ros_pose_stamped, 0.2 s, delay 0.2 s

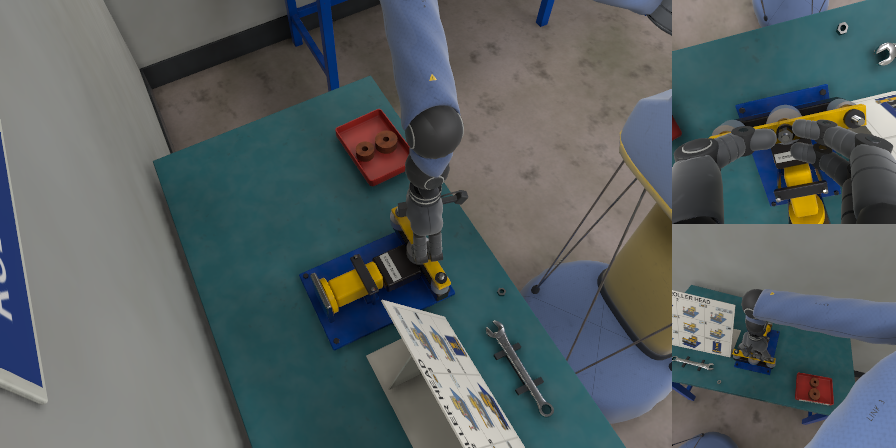R 620 -156 118, 0 1 -100, 22 98 1, 17, tips 0 -21 158, 15 19 160, -15 19 160. Base. Camera 909 352 1182, -11 -50 -86, -93 35 -8
pose: {position: {x: 0.6200, y: -0.1561, z: 0.1183}, orientation: {x: -0.111, y: -0.994, z: -0.004, w: 0.000}}
gripper: {position: 0.0169}
thumb: {thumb_x: 0.0000, thumb_y: -0.0205, thumb_z: 0.1584}
index: {index_x: 0.0152, index_y: 0.0188, index_z: 0.1600}
middle: {middle_x: -0.0152, middle_y: 0.0190, middle_z: 0.1603}
base: {forward: 0.0000, left: 0.0000, turn_left: 0.000}

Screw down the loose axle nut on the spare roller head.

pose: {position: {x: 0.6213, y: -0.1568, z: 0.1182}, orientation: {x: 0.262, y: -0.965, z: -0.002, w: 0.000}}
thumb: {thumb_x: 0.0000, thumb_y: -0.0207, thumb_z: 0.1585}
index: {index_x: 0.0152, index_y: 0.0189, index_z: 0.1599}
middle: {middle_x: -0.0152, middle_y: 0.0196, middle_z: 0.1601}
